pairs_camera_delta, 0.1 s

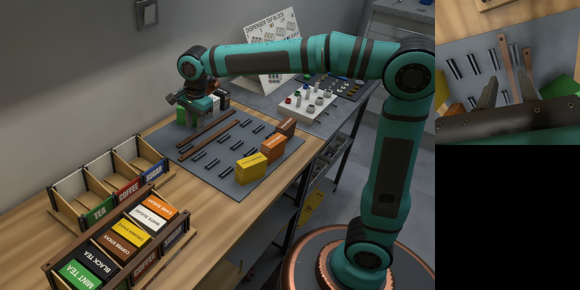R -74 -58 1155, -5 78 62, -77 -42 48, 36. Camera 780, 5 -79 -62

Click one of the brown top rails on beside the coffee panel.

position x=+29 y=+4 z=+51
